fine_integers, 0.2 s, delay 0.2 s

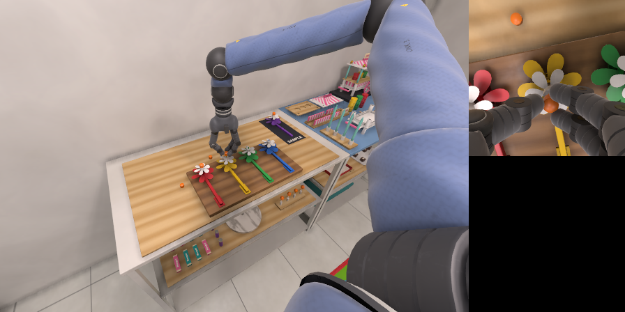R 716 -307 125, 0 0 -100, -21 -98 0, 6, tips 0 -15 178, 15 12 178, -15 15 178. Base. Head -28 41. Camera 131 -45 660, 66 -35 -66, -47 -89 0
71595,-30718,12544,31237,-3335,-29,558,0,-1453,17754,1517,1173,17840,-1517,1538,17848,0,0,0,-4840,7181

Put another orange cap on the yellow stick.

71650,-30707,11654,31235,-3336,-33,0,0,-1134,17643,1517,914,17749,-1517,1151,17726,0,0,0,-4833,7184
